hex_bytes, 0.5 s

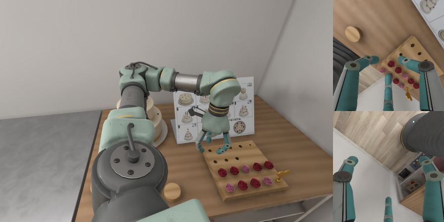R 460 253 -294, 0 100 0, -34 0 94, 142, tips 0 -82 147, 71 41 147, -71 41 147. L 158 453 384, -2 100 -8, 10 9 99, 50, tips 0 33 147, 29 -16 147, -28 -17 147. Base. Head 70 37. Camera 611, 0 60 80, 100 0 0

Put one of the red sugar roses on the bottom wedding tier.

7FE7F780280080080000080080080080080080080080080058D726B1382480C8E4A69800800800800800800800800800800800800800800
